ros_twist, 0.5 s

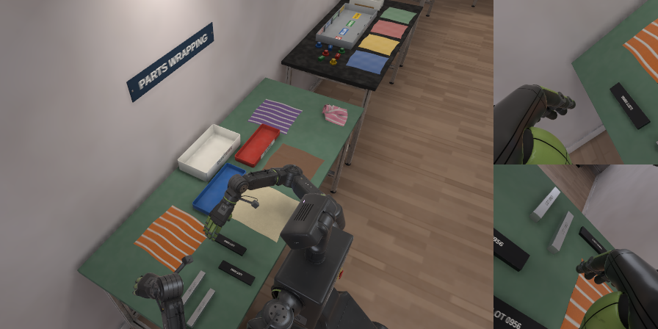R 441 -39 128, 17 6 -98, 3 100 6, 96, tips 15 -12 123, 21 106 124, 4 106 125, -13 107 122, -28 104 102. L 413 347 278, 0 0 -100, -100 0 0, 96, tips 15 12 123, 21 -106 124, 4 -106 125, -13 -107 122, -28 -104 102. Base. Camera -103 602 1407, 37 -58 -73, -85 -52 -1

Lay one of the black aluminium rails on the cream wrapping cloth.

right_twist: {linear: {x: -0.066, y: -0.024, z: -0.005}, angular: {x: -0.11, y: 0.30, z: 0.06}}
right_gripper: {position: 0.096}
right_thumb: {thumb_x: 0.000, thumb_y: 0.000, thumb_z: 0.000}
right_index: {index_x: 0.000, index_y: 0.000, index_z: 0.000}
right_middle: {middle_x: 0.000, middle_y: 0.000, middle_z: 0.000}
right_ring: {ring_x: 0.000, ring_y: 0.000, ring_z: 0.000}
right_little: {little_x: 0.000, little_y: 0.000, little_z: 0.000}
left_twist: {linear: {x: 0.000, y: 0.000, z: 0.000}, angular: {x: 0.00, y: 0.00, z: 0.00}}
left_gripper: {position: 0.096}
left_thumb: {thumb_x: 0.000, thumb_y: 0.000, thumb_z: 0.000}
left_index: {index_x: 0.000, index_y: 0.000, index_z: 0.000}
left_middle: {middle_x: 0.000, middle_y: 0.000, middle_z: 0.000}
left_ring: {ring_x: 0.000, ring_y: 0.000, ring_z: 0.000}
left_little: {little_x: 0.000, little_y: 0.000, little_z: 0.000}
cmd_vel: {linear: {x: 0.000, y: 0.000}, angular: {z: 0.000}}
